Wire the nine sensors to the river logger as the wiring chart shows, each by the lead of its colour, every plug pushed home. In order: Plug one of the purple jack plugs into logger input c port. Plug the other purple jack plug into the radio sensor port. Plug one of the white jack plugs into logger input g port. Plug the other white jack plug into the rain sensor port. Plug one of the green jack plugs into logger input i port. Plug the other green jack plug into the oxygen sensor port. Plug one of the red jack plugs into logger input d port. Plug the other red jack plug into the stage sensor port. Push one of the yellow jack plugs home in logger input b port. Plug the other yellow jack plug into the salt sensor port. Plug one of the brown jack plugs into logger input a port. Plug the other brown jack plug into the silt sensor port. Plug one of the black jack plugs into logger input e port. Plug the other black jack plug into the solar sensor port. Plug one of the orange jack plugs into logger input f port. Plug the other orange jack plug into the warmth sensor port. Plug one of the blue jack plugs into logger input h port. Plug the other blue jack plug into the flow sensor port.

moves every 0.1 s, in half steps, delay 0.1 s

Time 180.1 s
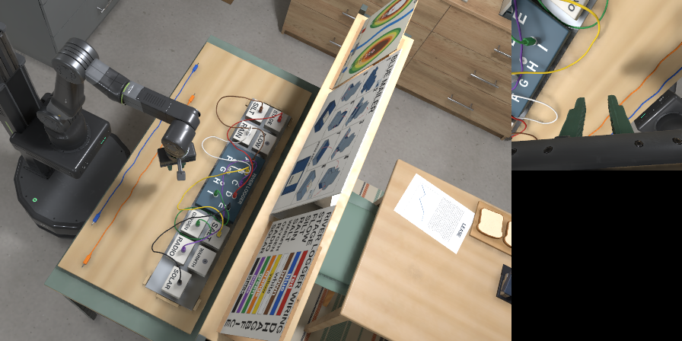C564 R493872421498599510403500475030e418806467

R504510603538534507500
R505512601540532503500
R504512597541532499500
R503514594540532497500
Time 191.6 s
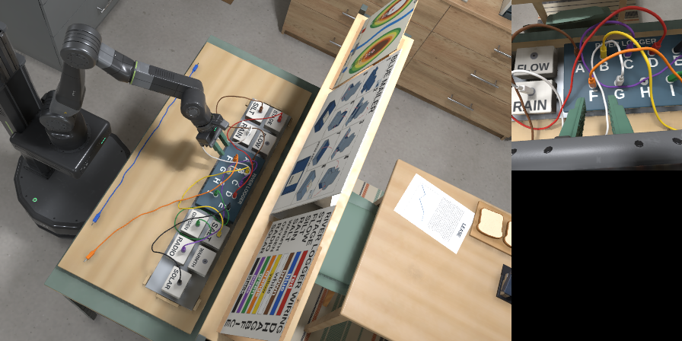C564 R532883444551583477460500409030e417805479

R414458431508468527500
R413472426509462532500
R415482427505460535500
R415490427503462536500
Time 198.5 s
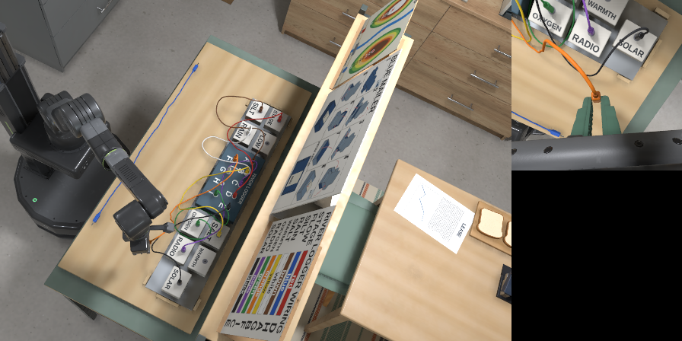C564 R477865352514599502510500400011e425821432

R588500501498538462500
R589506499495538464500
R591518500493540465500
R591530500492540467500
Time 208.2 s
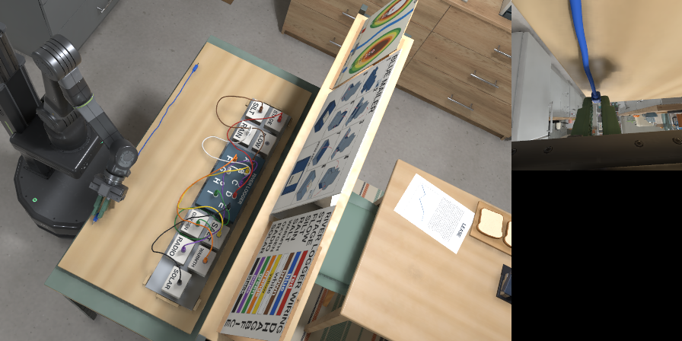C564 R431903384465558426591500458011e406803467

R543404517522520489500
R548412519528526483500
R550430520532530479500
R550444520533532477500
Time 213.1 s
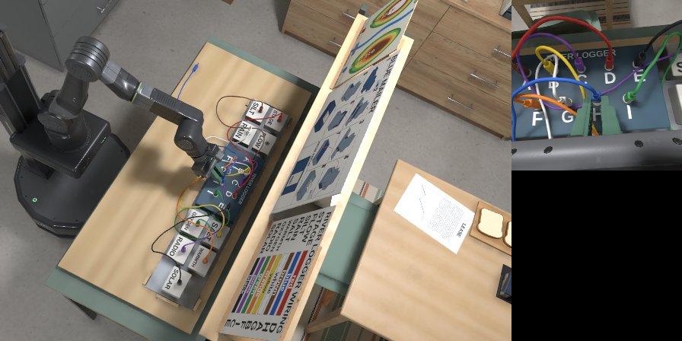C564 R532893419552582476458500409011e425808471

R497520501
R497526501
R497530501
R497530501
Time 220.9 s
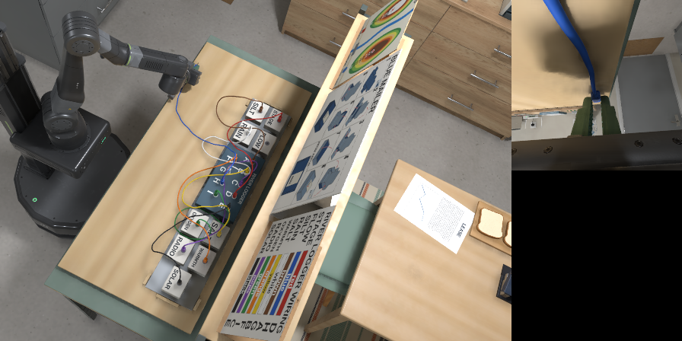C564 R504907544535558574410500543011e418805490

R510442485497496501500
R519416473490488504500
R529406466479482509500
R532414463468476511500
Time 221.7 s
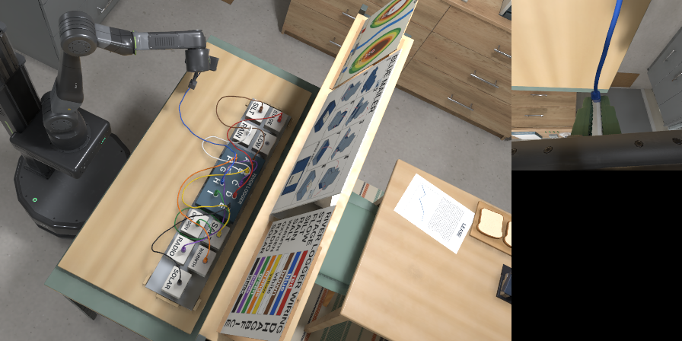C564 R514879532512581558402501518011e417805490

R537462452461466501500
R538466448461466500500
R541470447460466497500
R543474446461464495500
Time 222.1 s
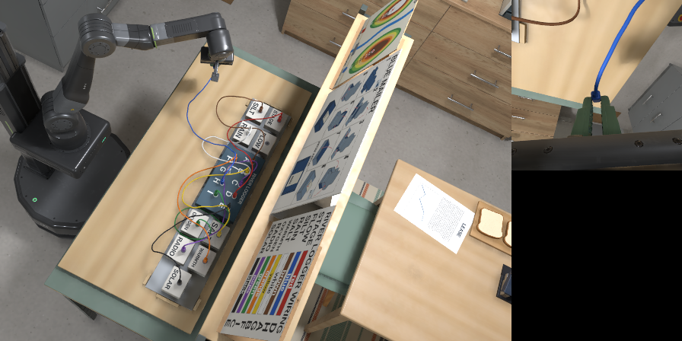C564 R522870521498595532400500494011e430810494

R547478443463464491500
R548484440463464489500
R550486436466464488500
R552490435467462485500
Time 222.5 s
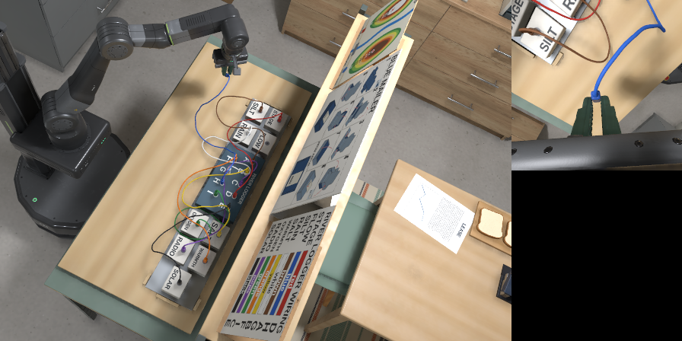C564 R533865508499600503406500467011e441817498

R553494433468460483500
R556498432471460480500
R558502431474460479500
R559508429475458477500
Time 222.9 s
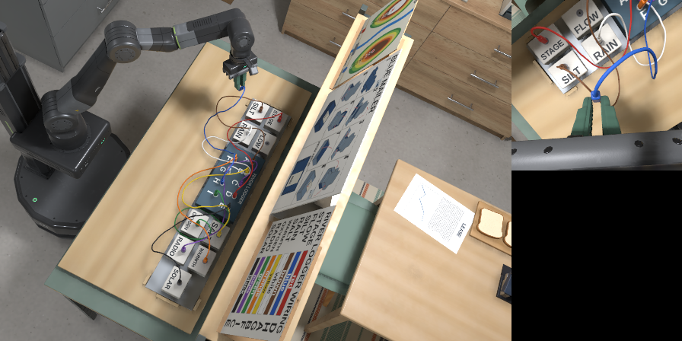C564 R545864494514597482419500441011e446820498

R559514429477458476500
R562524428480458475500
R564538427482460475500
R563560430487466478500
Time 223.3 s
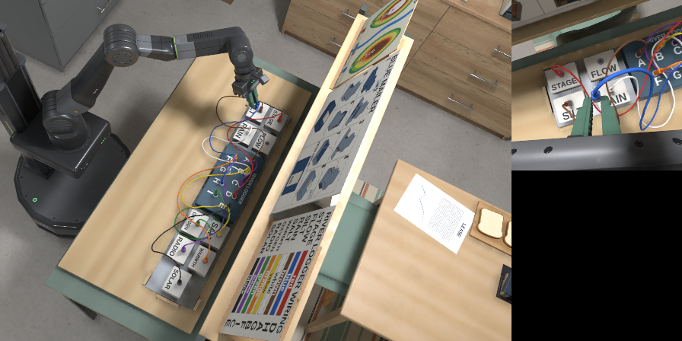C564 R559867478537589473441500419011e445819493

R555580438492474484500
R540586456496486490500
R525580476
R511560489501498498500
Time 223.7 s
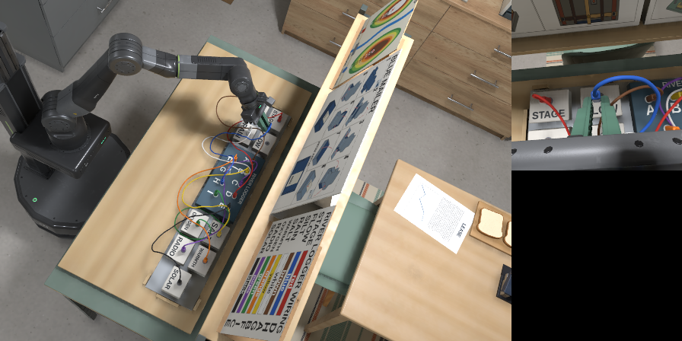C564 R571883464551582475457500410011e450821487

R503540497
R499516497
R498504499
R498500499
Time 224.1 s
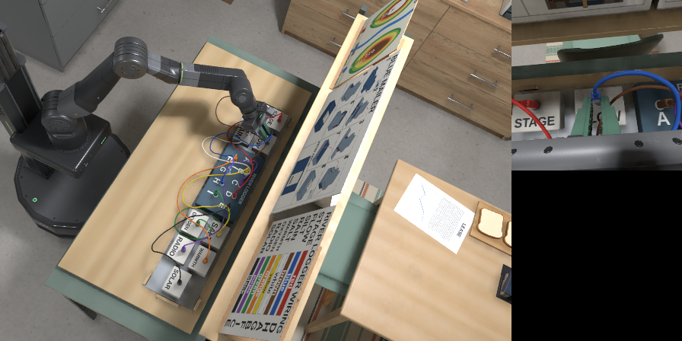C564 R573892463552582476458500409011e453824487

hold
hold
hold
R496496500
hold
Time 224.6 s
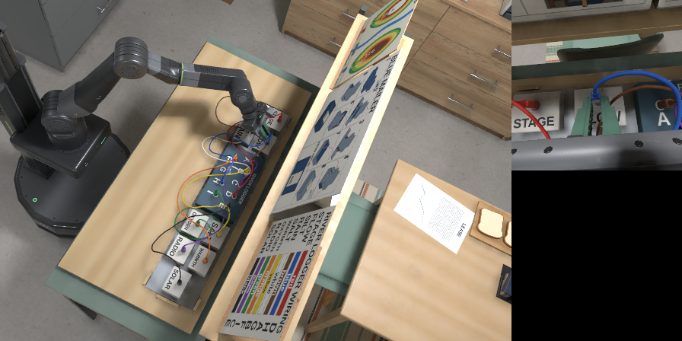C564 R573892463552582476458500409011e453824487

hold
hold
R497500497
R497504497
R497506497
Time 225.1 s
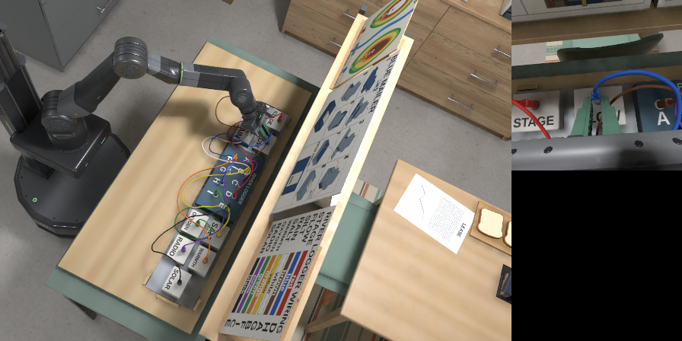C564 R573893463552582476458500409011e453824486

R498506499
R498510499
R496516499
R497522497
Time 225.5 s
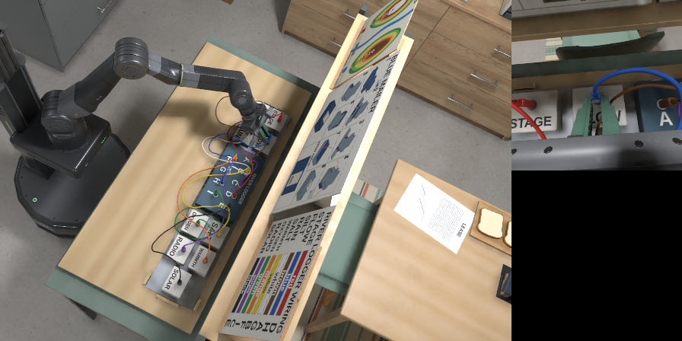C564 R573895463552582476458500409011e453824486

R496524499
R496530500
R497530501
hold
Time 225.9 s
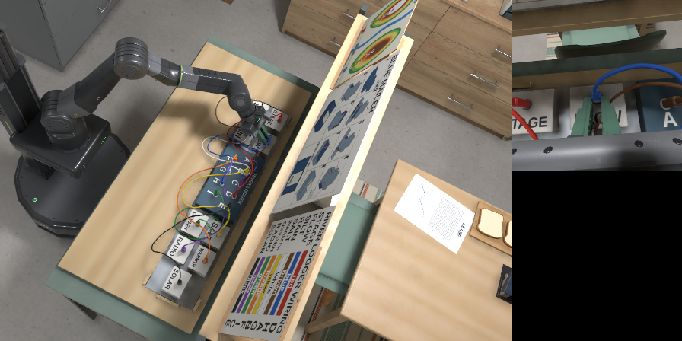C564 R573898463554580475458500409011e454824486

R496514499
R496504499
R496496499
R496494500
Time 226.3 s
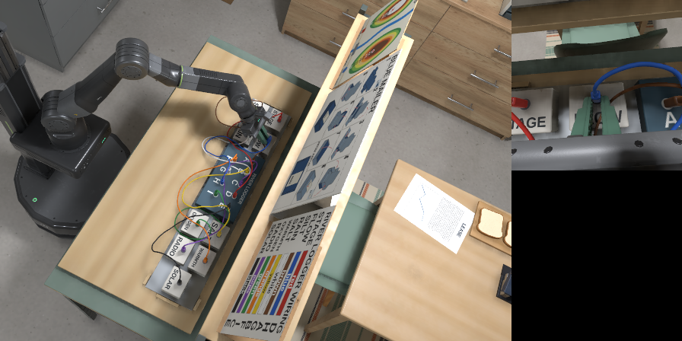C564 R573899462553581476458500409011e454825486

hold
R496494500
hold
R496494500500500500519
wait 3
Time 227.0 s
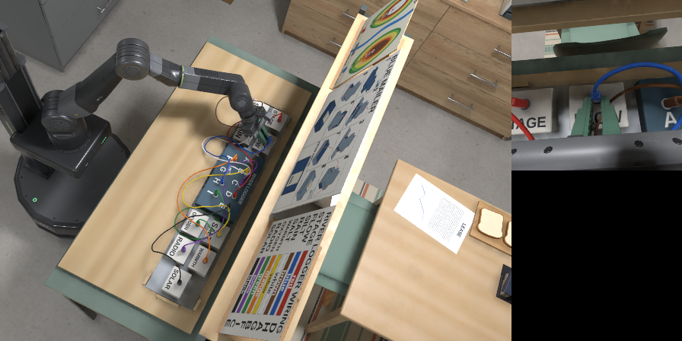C564 R573899462552582476458500409019e454825486

hold
hold
R496494499
R485478505
R472456510
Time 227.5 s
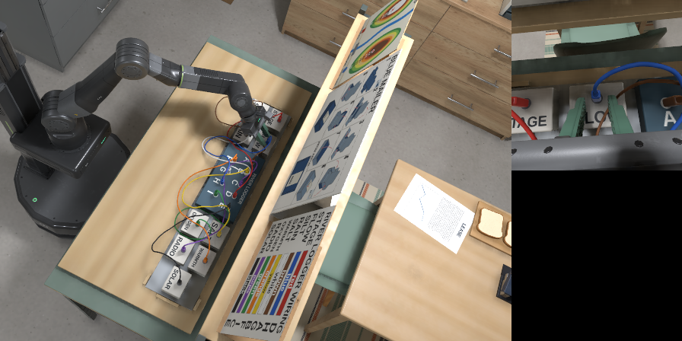C564 R573898463552582476458500409030e454824486

R456430519502500501500
R441412524503500503500
R424412517503500508500
R411420507506500513540
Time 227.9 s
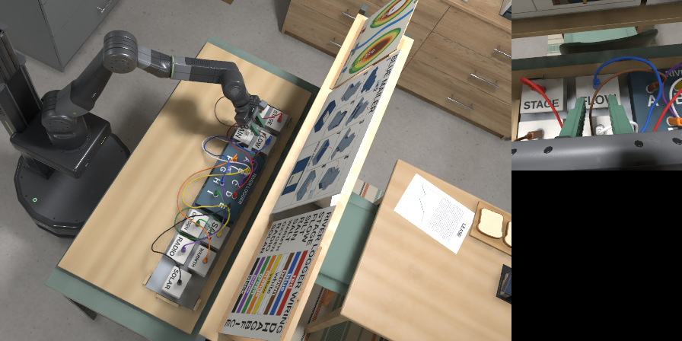C564 R564884467552582477458501409030e443817487

R403428500507500516500
R397434493508500518500
R395438488508500518500
R393440487508500518500
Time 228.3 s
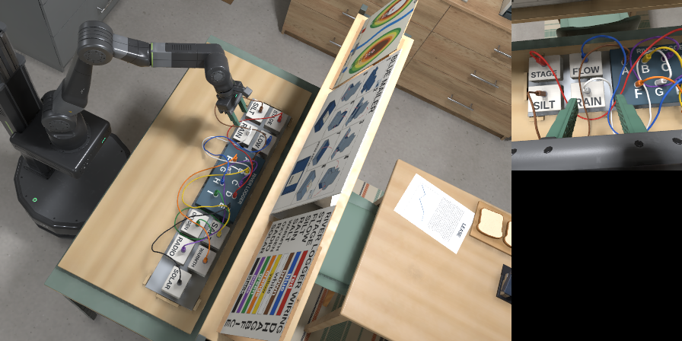C564 R543868467543588481458500409062e427808486

R392442484507500516500
R396446484506500513500
R415458487
R441472491
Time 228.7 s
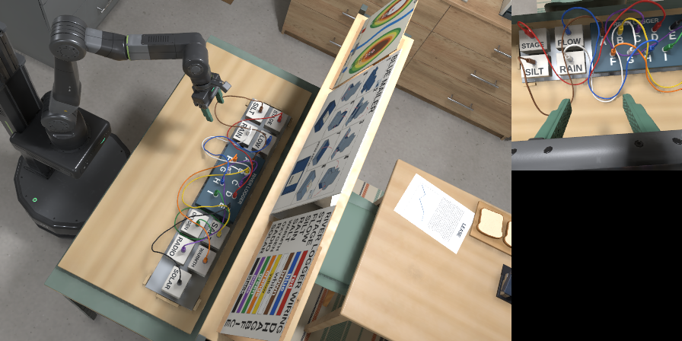C564 R520855465533593485458501409070e409802484

R470486494
hold
hold
R498500499
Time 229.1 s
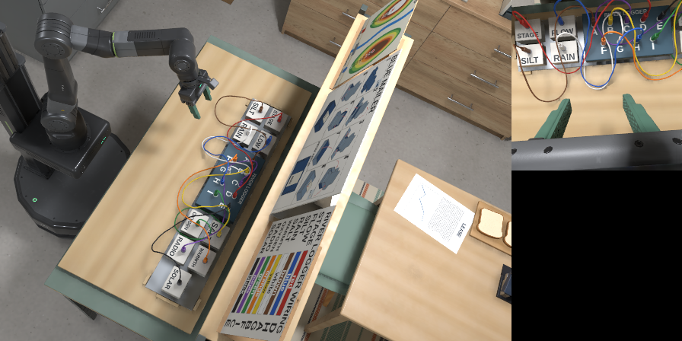C564 R512851463532594486458500409070e402801483

hold
hold
hold
hold
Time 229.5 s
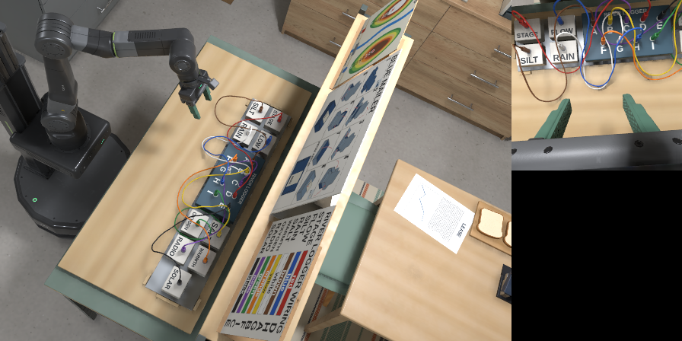C564 R512851463532594486458500409070e402801483

hold
hold
hold
hold
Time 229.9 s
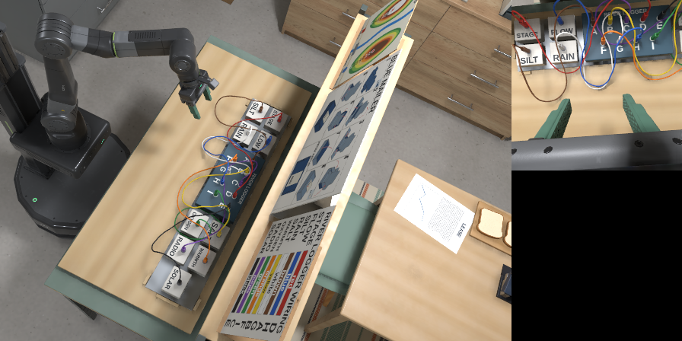C564 R512852463532594486458500409070e402801483

done
